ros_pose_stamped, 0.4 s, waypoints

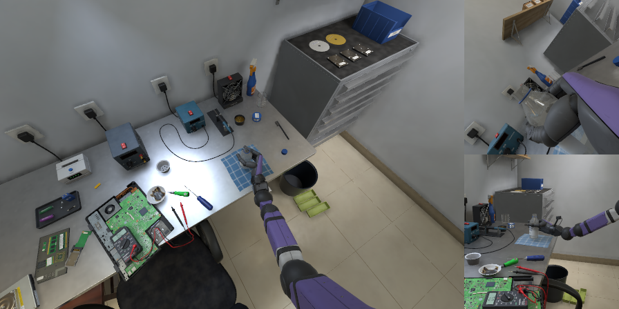R 300 -514 107, 91 -41 4, -41 -91 7, 30, tips 17 14 122, 20 65 123, 2 54 125, -12 57 119, -27 66 108. Base. Camera 219 -64 844, 15 -49 -86, -96 -29 0
pose: {position: {x: 0.3005, y: -0.5137, z: 0.1075}, orientation: {x: 0.682, y: -0.123, z: 0.699, w: 0.176}}
gripper: {position: 0.0300}
thumb: {thumb_x: 0.0169, thumb_y: 0.0144, thumb_z: 0.1221}
index: {index_x: 0.0204, index_y: 0.0652, index_z: 0.1231}
middle: {middle_x: 0.0021, middle_y: 0.0537, middle_z: 0.1245}
ring: {ring_x: -0.0124, ring_y: 0.0568, ring_z: 0.1190}
little: {little_x: -0.0273, little_y: 0.0665, little_z: 0.1077}
base: {forward: 0.0000, left: 0.0000, turn_left: 0.000}

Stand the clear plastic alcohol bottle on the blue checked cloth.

pose: {position: {x: 0.2952, y: -0.5185, z: 0.0911}, orientation: {x: 0.681, y: -0.139, z: 0.695, w: 0.182}}
gripper: {position: 0.0154}
thumb: {thumb_x: 0.0163, thumb_y: 0.0318, thumb_z: 0.1184}
index: {index_x: 0.0201, index_y: 0.0465, index_z: 0.1182}
middle: {middle_x: 0.0041, middle_y: 0.0431, middle_z: 0.1199}
ring: {ring_x: -0.0117, ring_y: 0.0549, ring_z: 0.1184}
little: {little_x: -0.0279, little_y: 0.0663, little_z: 0.1076}
base: {forward: 0.0000, left: 0.0001, turn_left: 0.000}
